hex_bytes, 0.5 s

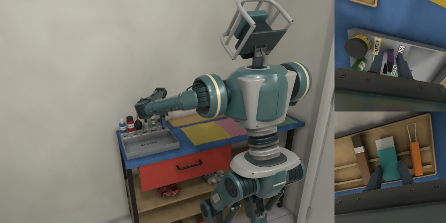R 574 660 1620, -11 94 33, 95 0 32, 37. L -66 615 1314, 0 100 0, 31 0 -95, 31. Base. Camera 685, -2 37 93, 100 6 0

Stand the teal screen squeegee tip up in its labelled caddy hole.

83C6B45888A3882772B1B7FF8034F87EC8247E4B8F800800800
